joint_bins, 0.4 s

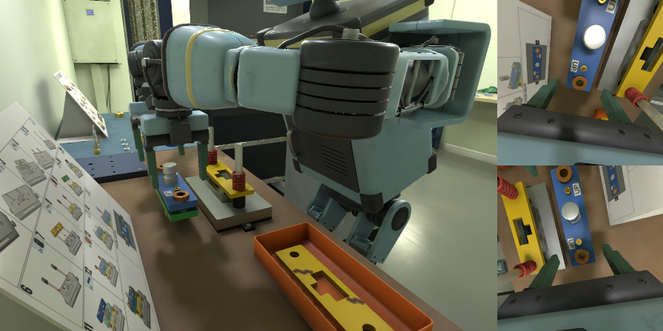R joints 112 37 -90 106 -82 72 -22, 471 -80 1001, 0 34 -94, 100 -1 0, 82. L joints 111 26 -87 100 91 -94 -16, 472 83 1002, 0 1 -100, -100 1 0, 82. Torso joints 453. Base. Camera 598 614 1226, -43 -83 -35, -89 45 1

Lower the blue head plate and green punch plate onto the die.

111 127 117 127 107 113 130 190 114 127 113 126 111 145 126 190 128 128 128 128
